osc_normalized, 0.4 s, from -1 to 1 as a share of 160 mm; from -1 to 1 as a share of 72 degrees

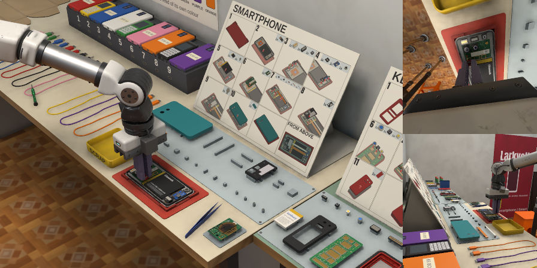R 667 -62 31, 0 0 -100, 96 -27 0, 8. Camera -232 -897 949, 67 49 -56, 57 -82 -5

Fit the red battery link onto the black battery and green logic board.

[0.001, 0.004, -0.018, 0.000, 0.000, 0.000, 1.00]
